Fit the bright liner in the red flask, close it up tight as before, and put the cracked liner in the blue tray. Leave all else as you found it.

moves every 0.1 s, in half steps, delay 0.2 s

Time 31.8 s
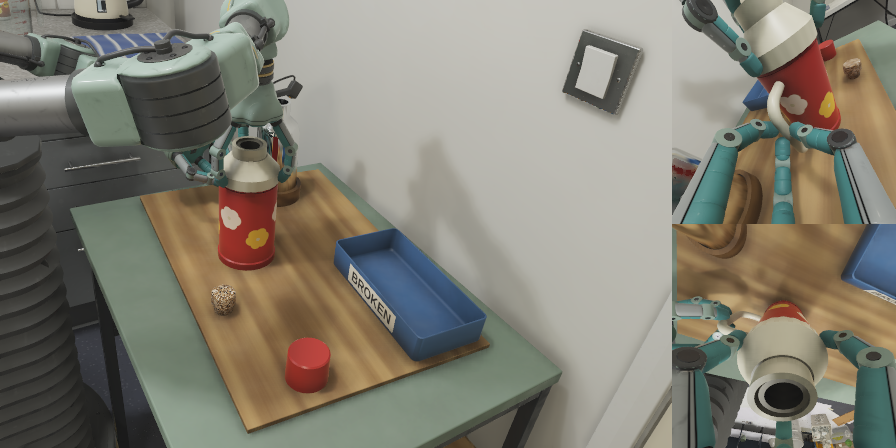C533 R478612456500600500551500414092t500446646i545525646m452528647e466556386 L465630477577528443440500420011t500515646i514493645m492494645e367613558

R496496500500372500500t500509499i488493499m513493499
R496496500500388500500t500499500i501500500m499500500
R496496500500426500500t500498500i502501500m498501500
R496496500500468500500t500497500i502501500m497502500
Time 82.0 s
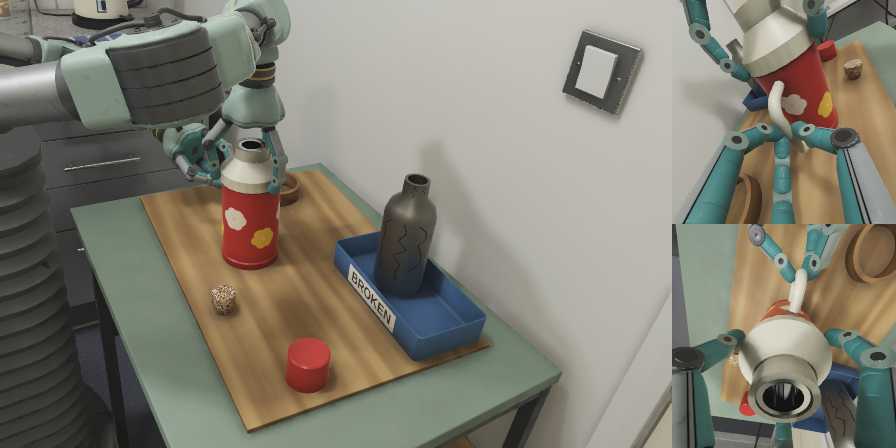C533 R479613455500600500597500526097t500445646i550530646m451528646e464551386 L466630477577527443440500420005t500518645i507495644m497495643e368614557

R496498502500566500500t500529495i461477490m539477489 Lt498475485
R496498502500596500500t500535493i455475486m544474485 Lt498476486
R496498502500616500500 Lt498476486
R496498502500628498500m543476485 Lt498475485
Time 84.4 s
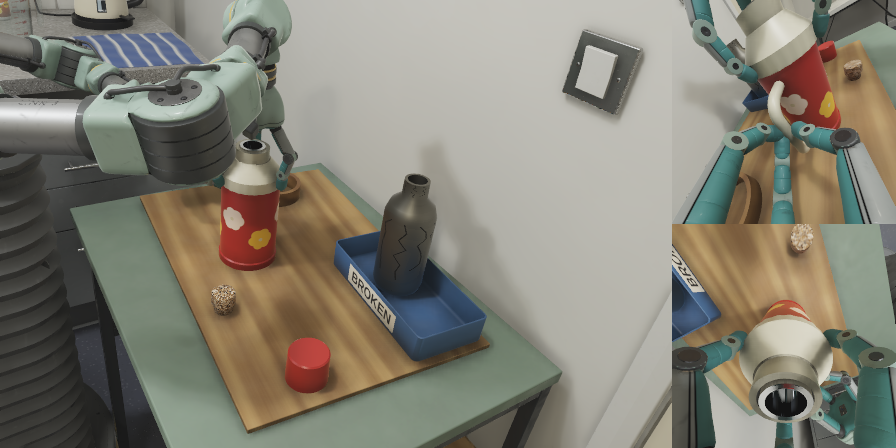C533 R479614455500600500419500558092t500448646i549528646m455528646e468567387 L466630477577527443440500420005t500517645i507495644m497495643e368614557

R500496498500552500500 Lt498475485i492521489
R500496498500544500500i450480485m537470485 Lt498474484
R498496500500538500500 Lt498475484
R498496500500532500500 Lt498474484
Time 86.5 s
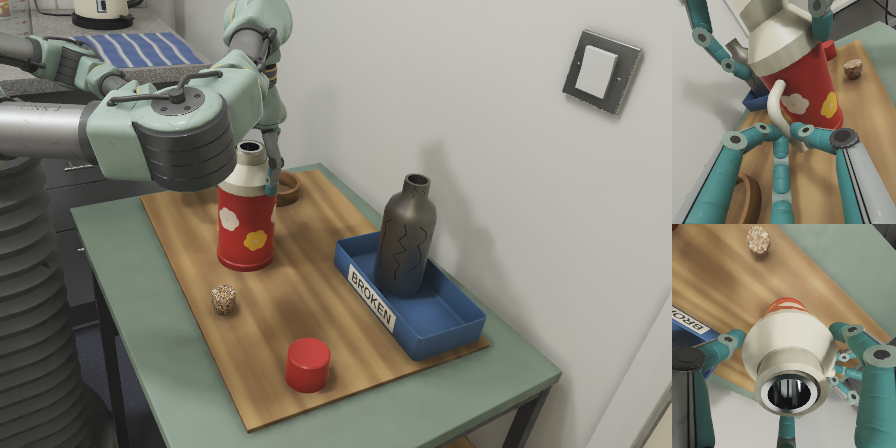C533 R480612455500600500442500581106t500441646i560530647m453533647e468567387 L466631477577527443440500420006t500516645i508494645m498494643e368614557

R496400494498494500500t500499500i496501500m496499500 Lt498478487
R492418478498488500500t500513500i492497500m505495500 Lt498478487
R490448452500482500500t500514500i489495500m509493500 Lt498477487i490522488
R485482420500476500500t500510500i489494500 Lt498477487
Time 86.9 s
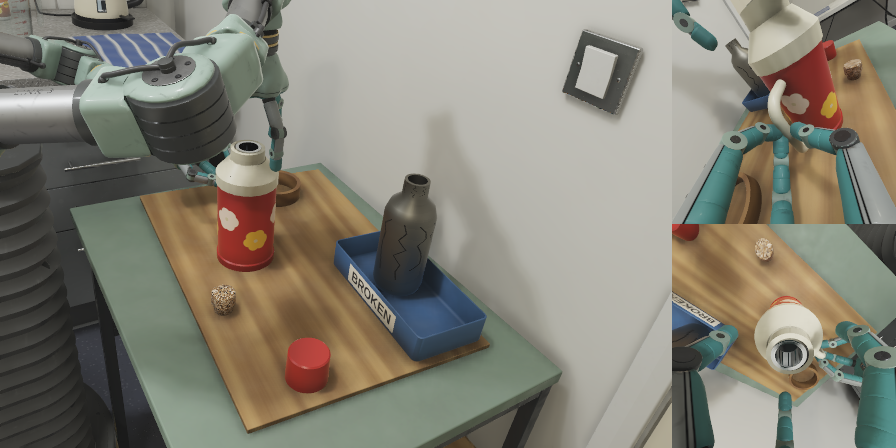C533 R479596454500600500439500580114t500437647i559534647m445532647e466556388 L466631477577527443440500420006t500516645i508495645m498494643e368614557

R481508392500470500500t500503500i489494500m509494500 Lt498478487
R479532382500464500500i489494500m510494500 Lt498478487
R479554384500462500500t500502500i489494500m510494500 Lt498478487
R481576398500462500500t500505500i490494500m510494500 Lt498478487
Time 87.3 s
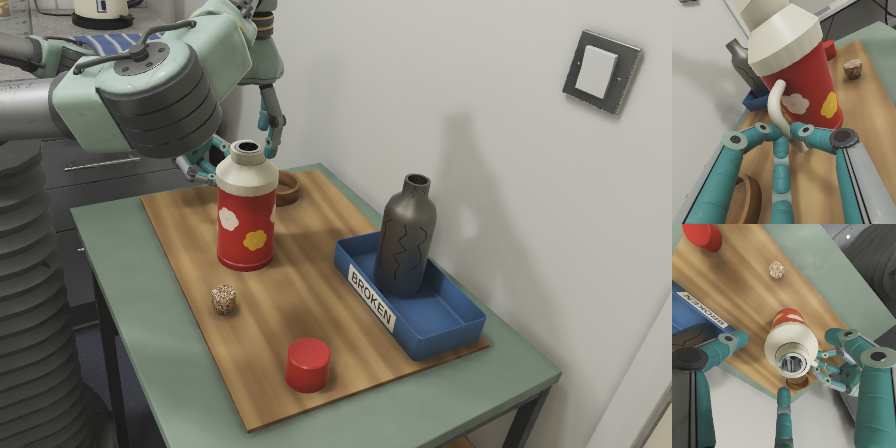C533 R477595437500600500427500568088t500447647i546527646m457525647e462557372 L466630477577527443440500420006t500516645i508494645m498494643e368614557

R485596418498464500500t500508500i490494500m510495500 Lt498478487
R487612438498464500500t500511500i490494500m505498500 Lt498478487
R490622456498462500500t500512500i496497500m505498500 Lt498478487
R492622470500464500500t500510500i496497500 Lt498478487
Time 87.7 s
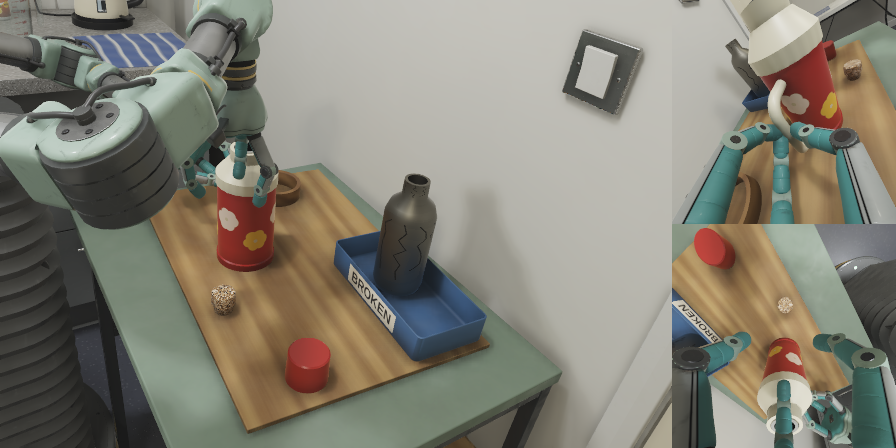C533 R475611422500600500413500550066t500455647i535520647m467519647e456567355 L466630477577527443440500420006t500516645i508495645m498494643e368614557

R494616482500466500500t500505500 Lt498478487
R496598490500472500500t500502499i496498499m504497499 Lt498478487
R496570496500480500500t500501500i499499500m500499500 Lt498478487
R496540498500488500500t500501500 Lt498478487
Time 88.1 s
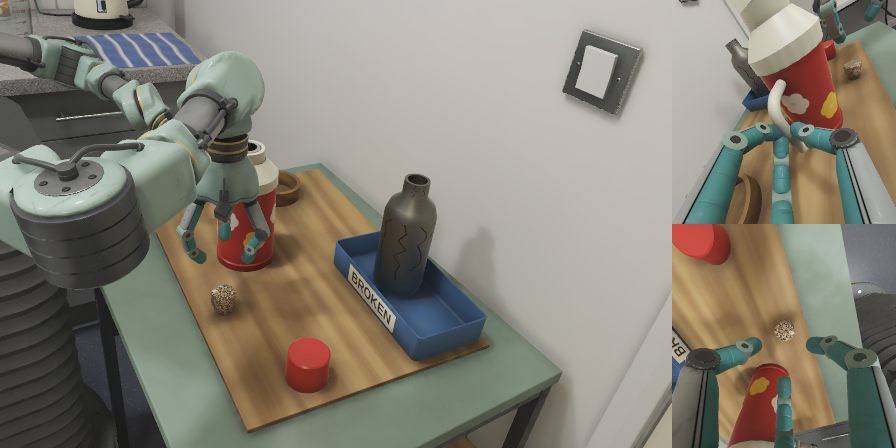C533 R474630418500600500406500533056t500464647i531518647m470518647e453575350 L466630477577527443440500420006t500516645i508494645m498494643e368614557

R496516500 Lt498478487
Rm499501500 Lt498478487
R498498500 Lt498478487
Lt498478487
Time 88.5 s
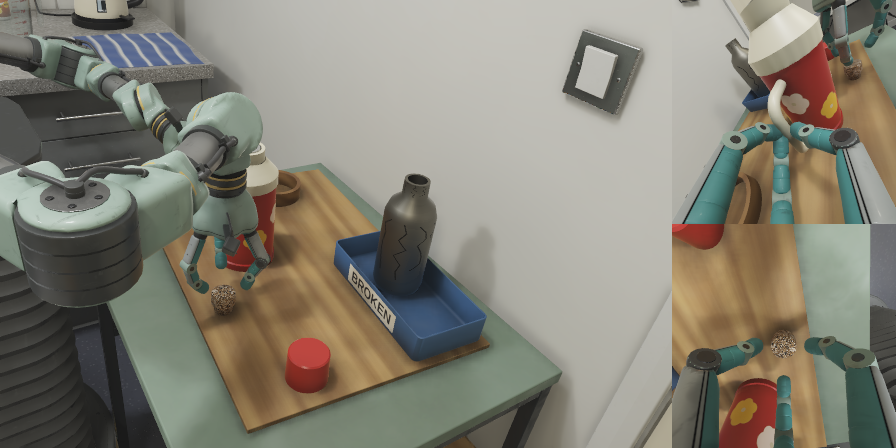C533 R474638417500600500403500526054t500465647i531517647m470517647e453577350 L466630477577527443440500420006t500516645i508495645m498494643e368614557

Lt498478487
Lt498478487
R496498502t500503500i497499500m503498500 Lt498478487
R496512502t500505500i496498500m505497500 Lt498478487
R496528502t500505500i496498500 Lt498478487
R496540500t500505500i496498500m505497500 Lt498478487
R498542500t500505500i496498500m505497500 Lt498478487
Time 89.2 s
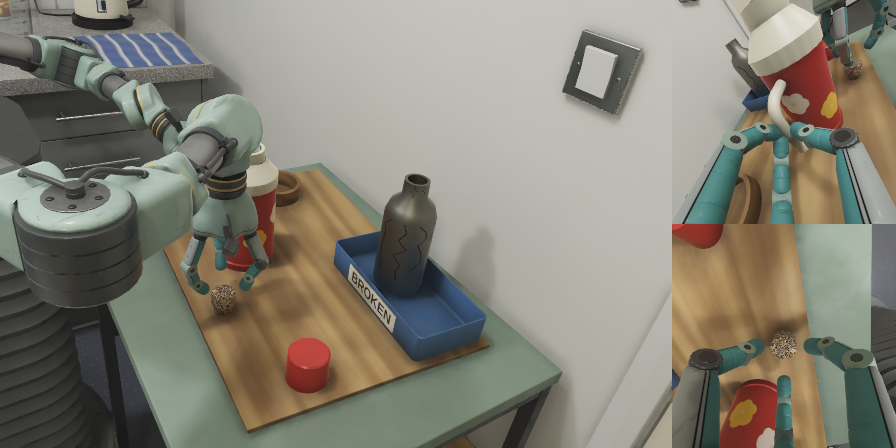C533 R474640417500600500403500526046t500469647i528516647m473515647e453578350 L466630477577527443440500420006t500516645i508495645m498494643e368614557

R498530500t500505500i496498500m505497500 Lt498478487
Rt500505500i496498500m505497500 Lt498478487
Rt500505500i496498500m505497500 Lt498478487
Rt500505500i496498500m505497500 Lt497478487
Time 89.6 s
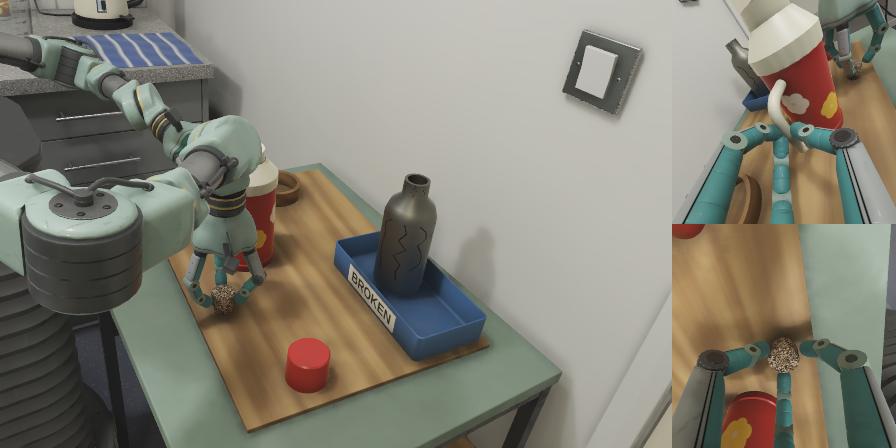C533 R474646417500600500403500526036t500475647i524513647m478512647e453580350 L466630477577527443440500420006t500516645i508494645m498494643e368614557

Rt500512495i485491493m516491492 Lt497478487
R496498500t500525486i468482479m532482477 Lt497478487
Rt500536475i457475462m543475459 Lt497478487
R496496500t500535476i458476463m541476461 Lt497478487
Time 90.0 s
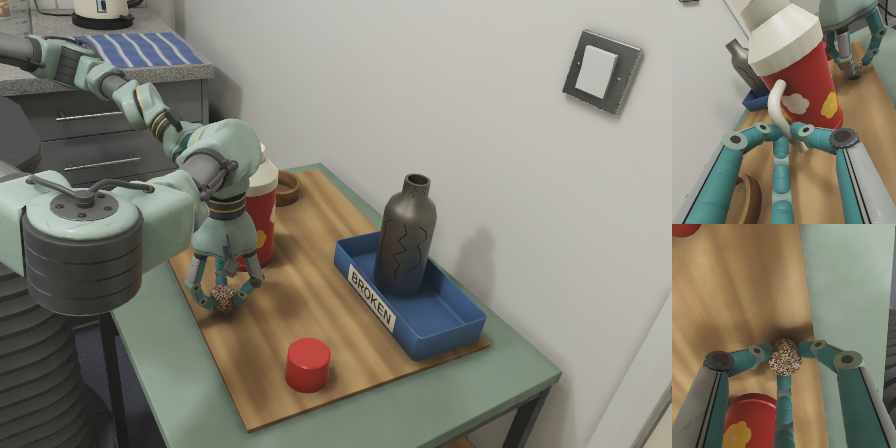C533 R474646417500600500403500526030t500478646i522512646m481511646e453580350 L466630477577527443440500420006t500516645i508494645m498494643e368614557

R498484500t500534478m541476463 Lt497478487
R498470500t500533479i458476464 Lt497478487
R498442502500490498500t500532479 Lt497478487
R496416504500478498500 Lt497478487i490523487
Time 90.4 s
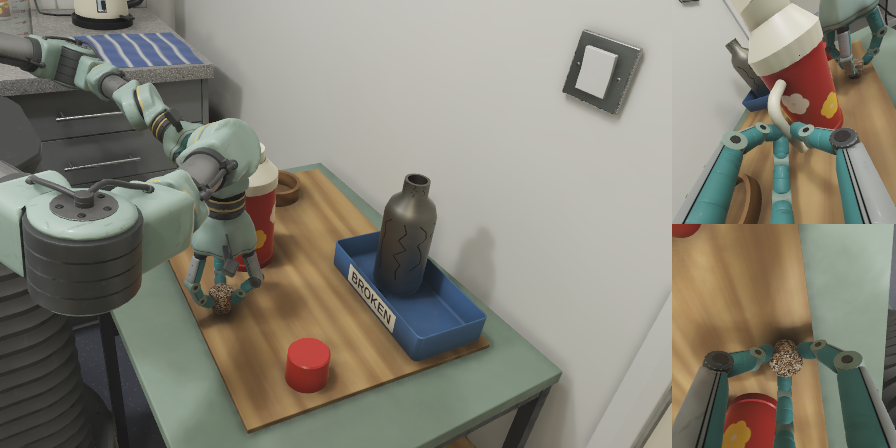C533 R474645417500600500403500526029t500479645i522512646m482512646e453580350 L466630477577527443440500420006t500516645i508494645m498494643e368614557

R498388510500466500500 Lt497478487
R498374516500462500500e510446520 Lt497478487
R500366526500458500500e516440532 Lt497478487
R500368534500458500500 Lt497478487
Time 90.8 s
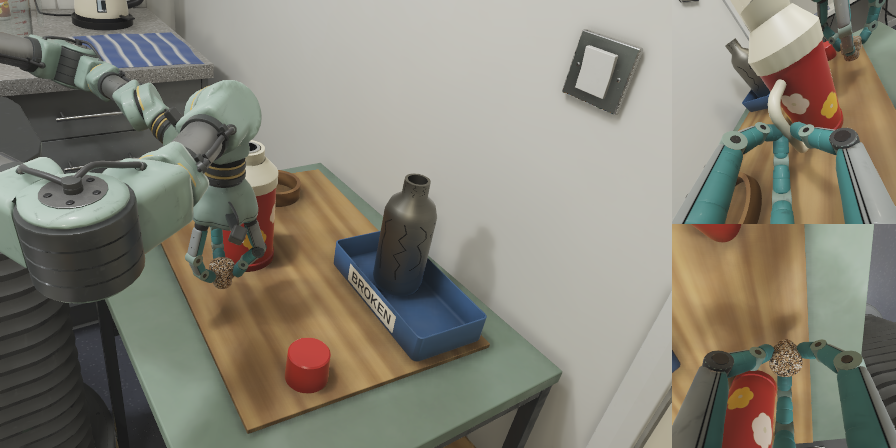C533 R474628418500600500400500510029t500479645i522512646m482512646e454574351 L466630477577527443440500420006t500516645i508495645m498495643e368614557

R502372548500458500500 Lt497478487
R505380560500458500500 Lt497478487
R505392578500458500500 Lt497478487
R505404594498456500500 Lt497478487
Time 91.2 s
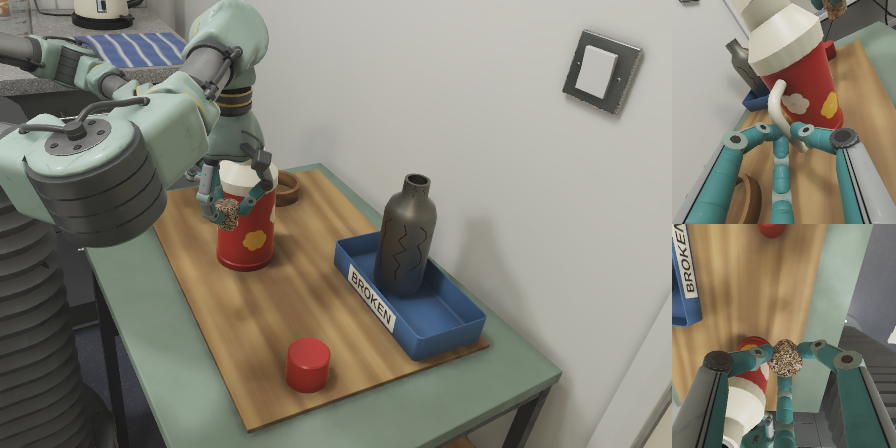C533 R475606426500600500401500484029t500479645i522512646m482512646e457563359 L466630477577527443440500420006t500516645i508495645m498495643e368614557

R507418606498458500500 Lt497478487
R509428608500460500500 Lt497478487
R507454596500466500500 Lt497478487
R505478578502472500500 Lt497478487
